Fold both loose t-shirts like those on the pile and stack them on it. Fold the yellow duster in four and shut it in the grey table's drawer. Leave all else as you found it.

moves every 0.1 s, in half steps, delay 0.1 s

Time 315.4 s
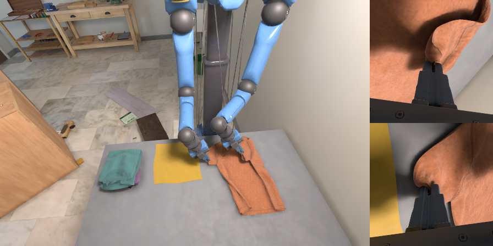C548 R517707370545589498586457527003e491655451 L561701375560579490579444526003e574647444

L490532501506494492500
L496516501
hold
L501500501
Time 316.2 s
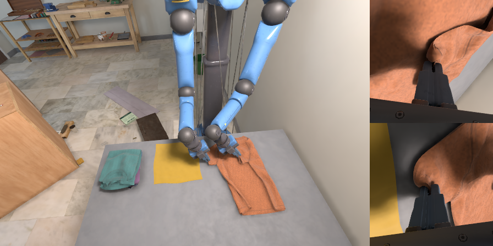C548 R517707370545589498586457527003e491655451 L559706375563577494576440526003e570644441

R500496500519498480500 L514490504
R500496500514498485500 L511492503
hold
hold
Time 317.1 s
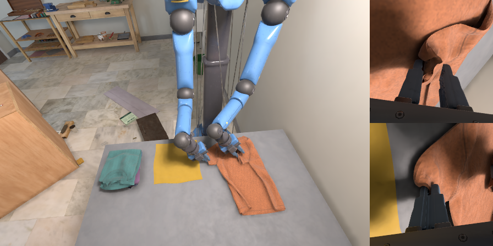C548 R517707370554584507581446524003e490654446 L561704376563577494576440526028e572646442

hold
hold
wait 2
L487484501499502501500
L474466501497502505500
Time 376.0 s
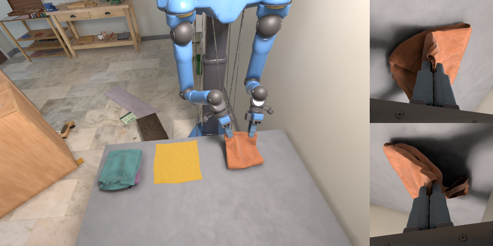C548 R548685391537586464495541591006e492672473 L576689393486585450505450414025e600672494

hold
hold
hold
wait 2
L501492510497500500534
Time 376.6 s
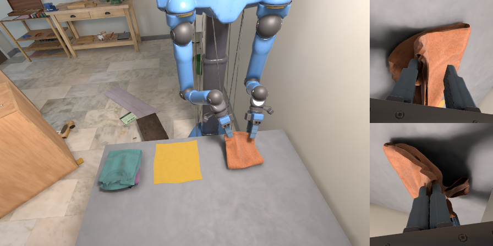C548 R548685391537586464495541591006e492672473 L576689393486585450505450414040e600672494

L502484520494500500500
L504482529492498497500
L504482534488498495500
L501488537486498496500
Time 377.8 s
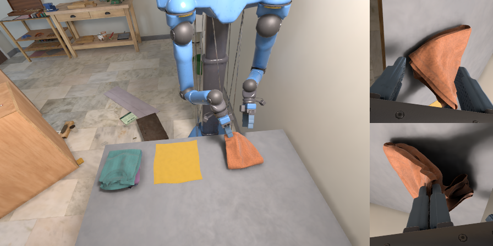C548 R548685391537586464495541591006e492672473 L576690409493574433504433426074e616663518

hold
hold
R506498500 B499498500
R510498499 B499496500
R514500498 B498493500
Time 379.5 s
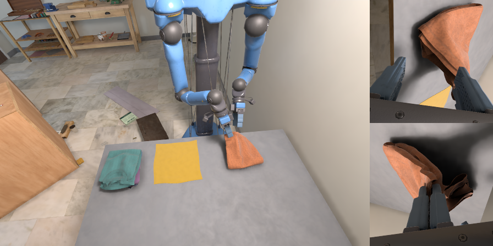C548 R548685391537586464495541591006e484671469 L562690412493574433504433426074e601663521

hold
hold
hold
L499500499498496504460
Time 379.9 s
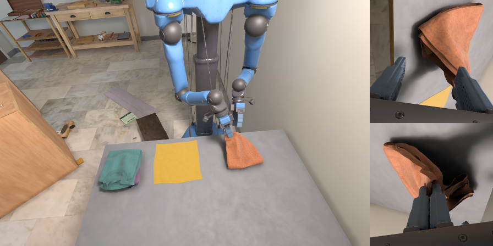C548 R548685391537586464495541591006e484671469 L562690412493574433504433426074e601663521

L497502494498492510460
L496504493496488517460
L496504490495484521460
L496504490494482524460
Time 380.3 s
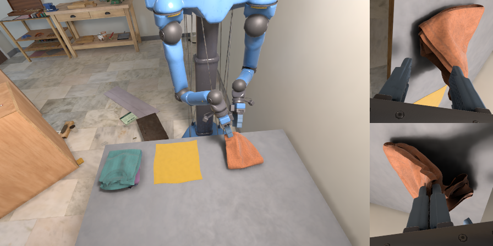C548 R548685391537586464495541591006e484671469 L561690411491572431516432428042e601663522

L495504488494482524465
L493504490493482522500
L496504490493482522500
L496504490494482524500
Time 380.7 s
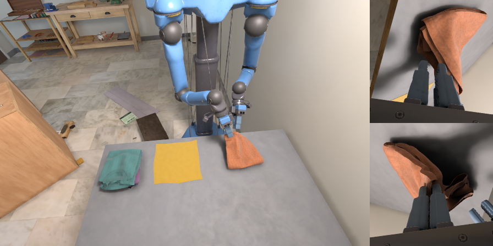C548 R548685391537586464495541591006e484671469 L560691408489566426537434435000e602663523

L496504490494484524500
L495504488493484522500
L496504490495482521500
L496504490496482522500
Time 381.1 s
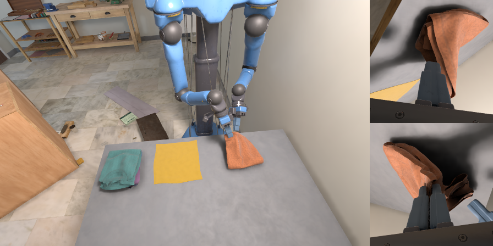C548 R548685391537586464495541591006e484671469 L559692406488561422556439444000e602662523

L495504488494482524500
L495504488493482522500
L496502490495484521500
L499502493495486518500
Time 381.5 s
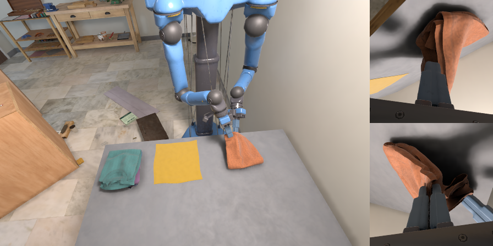C548 R548685391537586464495541591006e484671469 L558693403489555417575450457000e603663522

L499502496496490514500
L499502499
hold
hold
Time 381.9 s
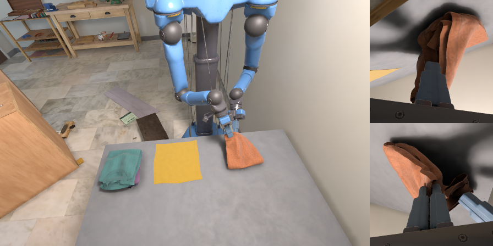C548 R548685391537586464495541591006e484671469 L558694402489553416580454461000e603663522

L500500500500500500540
L500500500500500500540
L500500500500500500540
L500498500500500500540
L500498500500500500540
L500500500500500500540
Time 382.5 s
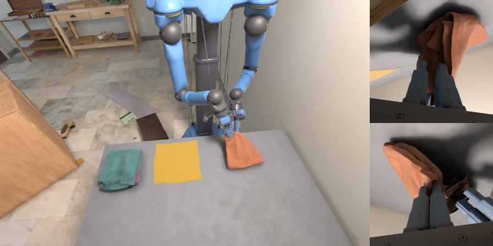C548 R548685391537586464495541591006e484671469 L558694402489553416580454461031e603663521

L500500500500500500540
L500500500500500500540
L500500500500500500534
hold
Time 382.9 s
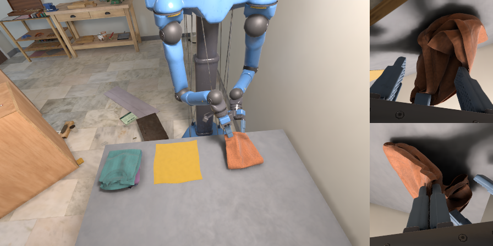C548 R548685391537586464495541591006e484671469 L558694402489553416580454461088e603663521

hold
hold
hold
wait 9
L502502490499496501500
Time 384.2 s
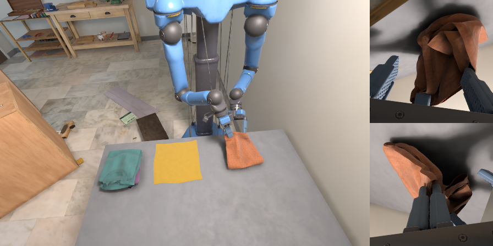C548 R548685391537586464495541591006e484671469 L558694402489553416580454461093e603663521

L503506479496492501500
L503512468494486503500
L504516459493484504500
L505516455491482505500
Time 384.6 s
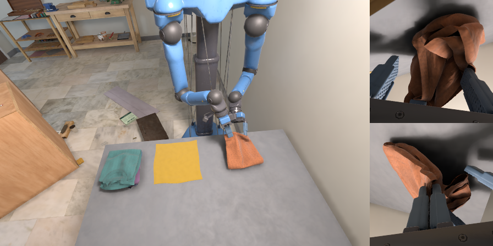C548 R548685391536586464495541591006e484671469 L559697394497548412584454472093e601665516

L505516455491482505500
L503514465493486504500
L503508476494490503500
L502504487
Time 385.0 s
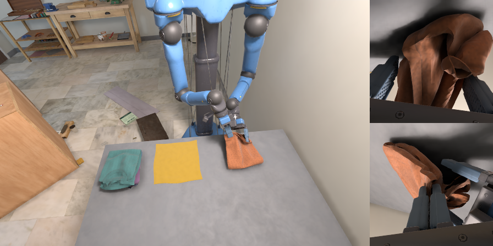C548 R548685391536586464495541591006e484671469 L560699387504544410588455482093e597668509

hold
hold
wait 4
L500498503
L501496510
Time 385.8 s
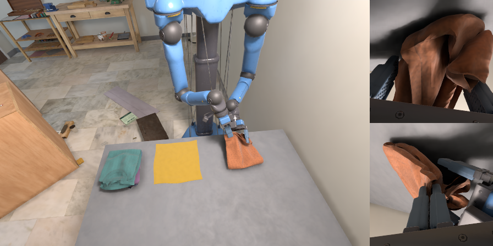C548 R548685391537586464495541591006e484671469 L560700387505544410588455483093e597668509

L500494518501502499500
L498492531
L498488540503504500500
L498486542503504500500
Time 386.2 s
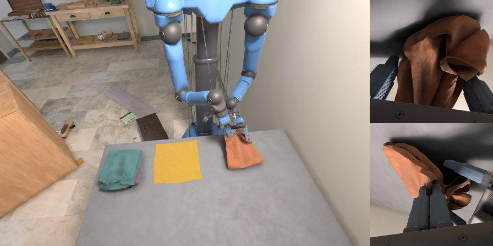C548 R548685391537586464495541591006e484671469 L560698392504545411587455481093e601666513

L498486542503504500500
L499488544503506500500
L498488542
L498490534500504500500
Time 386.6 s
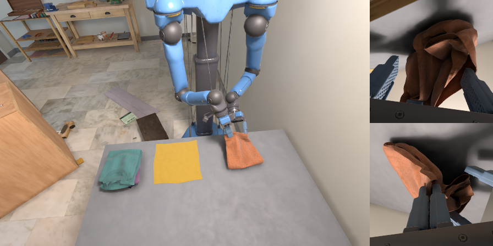C548 R548685391537586464495541591006e484671469 L560695402500547412587456477093e608663518

L499494523
L499496511
hold
hold
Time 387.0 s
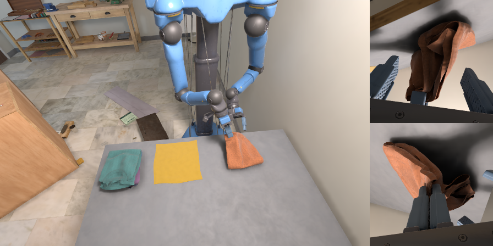C548 R548685391537586464495541591006e484671469 L559694406499547411586456476093e612661519

hold
hold
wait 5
L502502490501500499500
L504504475500500497500
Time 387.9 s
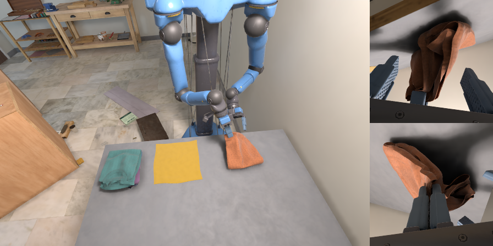C548 R548685391537586464495541591006e484671469 L559694406499547412586455476093e610662519

L505506458497498497500
L507510448497498497500
L504514445497496497500
L503516449499494499500
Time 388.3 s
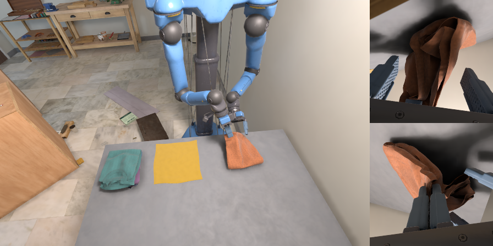C548 R548685391537586464495541591006e484671469 L561697395502545411585453478093e601666515

L502514458499496499500
L500510470497496500500
L501506486
L500500497500500500500
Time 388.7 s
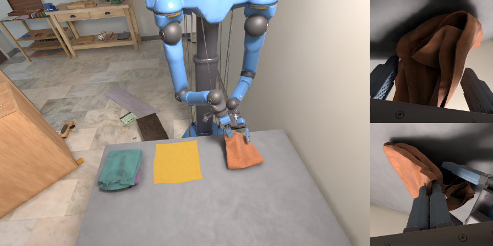C548 R548685391537586464495541591006e484671469 L561699388505544410586452481093e597668510

hold
hold
R499504501497500500500 L506500500500504494500
R499508501493500501500 L510500499501508489494
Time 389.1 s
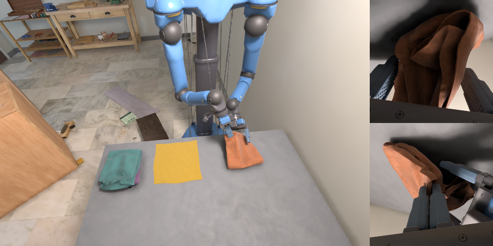C548 R548685391537586464495541591006e484671469 L561699388505544410585452481093e597668511

R498512504490500501500 L516498499501510483500
R498516507487502501500 L521496500501514477489
R498518507484502501500 L524498500501516475500
R497520505484502501500 L523498501501516475496
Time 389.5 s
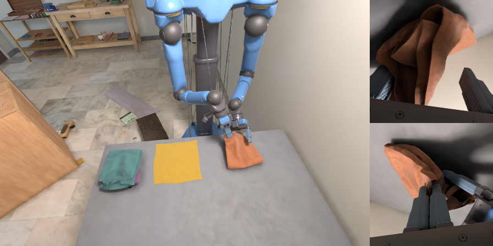C548 R548688392536583456495548587006e480672475 L565699388503545411575440472082e595667514

R497520505486502499500 L521498503503516476500
R498520504486500499500 L520500501503518476495
R498520507484500501500 L520500501503518476500
R498520507486502502500 L520500504504518475495
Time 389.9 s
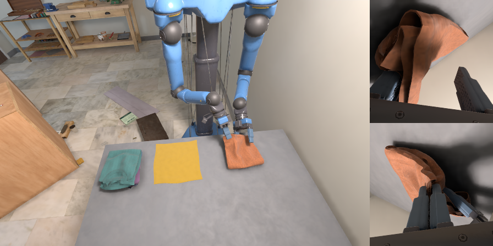C548 R547692393535577447496558582006e475672481 L570699388499546411559429462074e592666517

R498520507486502502500 L518502505504518475500
R495520507484502501500 L518504505504518475496
R497520508484502501500 L517502507504518478500
R498520507486502502500 L515502508504518478497
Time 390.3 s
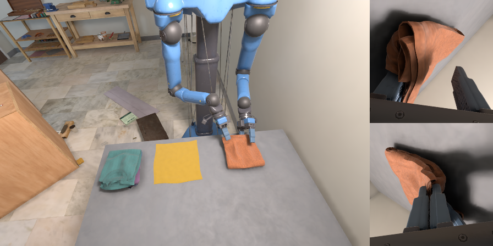C548 R547697395534571438496566575006e470672485 L574699389496550413539421453065e588666519

R498516507489500502500 L512502508504514480500
R498512504492500500500 L510502505502510485500
R500506503
hold
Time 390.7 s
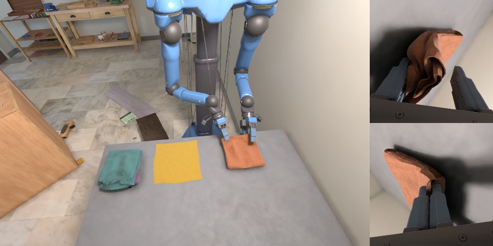C548 R547700396533567433496572570006e467672487 L576700390495552415524418448062e587666520

hold
hold
L500500503501502499490
L500502506501504499479
L500502508501504499500
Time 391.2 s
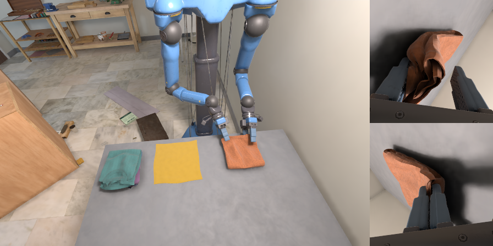C548 R547700396533566433496572570006e467672487 L576700391494553415523418447062e586666520

L500502508503504497472
L498502507502504496500
R500500500 L500502506502504496490
L500502506503504497500
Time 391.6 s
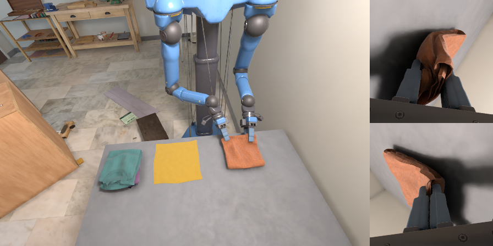C548 R547700396533566433496572569006e467672487 L576701392492554416519418445021e586665521

L500500506503504497490
L498500507
L500502508501504499494
L500502508503504497494
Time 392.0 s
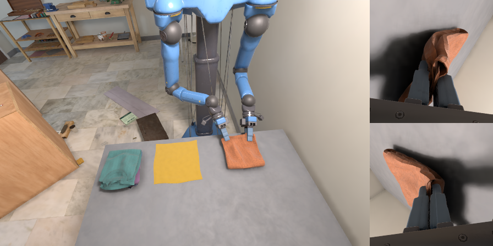C548 R547700396533566433496572569006e467672487 L576701394491556418516419443011e585665522

L500502506503504497495
L500502503501502499495
L500500500500500500495
hold
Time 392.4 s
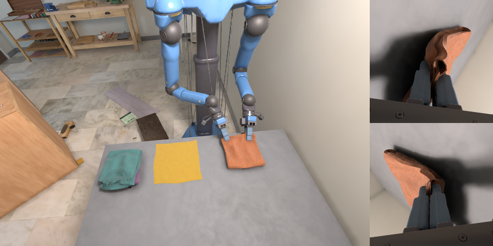C548 R547700396533566433496572570006e467672487 L576701395490557418514420442010e585665522

hold
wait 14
R500490497501500501500 L500492500506502497500
R500480494503500503500 L500484497511504498500
R500470492505502503500 L500476492520506498500
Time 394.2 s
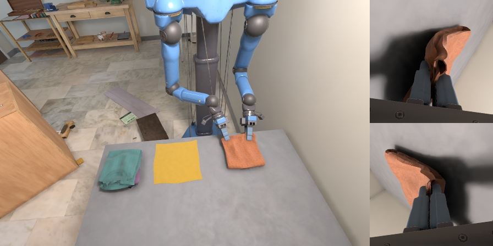C548 R547698395533567434496571570006e468672486 L576700394490560421512422439010e585665521

R499462487507502502500 L501472489524508497500
R499460484510502502500 L501466486524508497500
R500462482511502503500 L499466484523508498500
R500462479513502502500 L498466480520506501500
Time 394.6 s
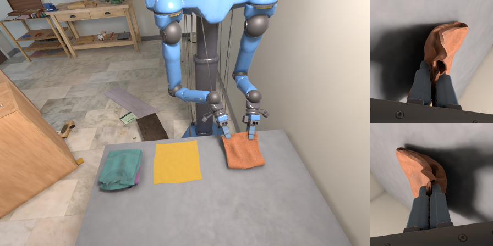C548 R547690392530572438496566575006e474672481 L576693391487573433508433426010e583669508

R498462477514502504500 L498466477518504502500
R496464474515502505500 L497466476517502504500
R494468473517502504500 L496468474517502504500
R496474477513502502500 L497474479514502504500
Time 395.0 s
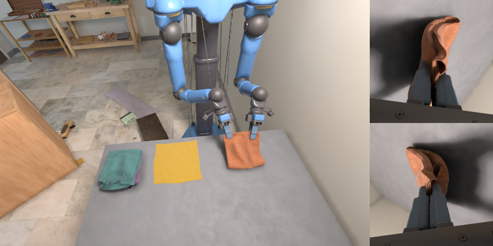C548 R546682387528580447495557582006e483672472 L575685386483580443507443418010e583672492

R497480481507502502500 L497482484510500502500
R498490491504500502500 L496490493
R499496499
L501498501
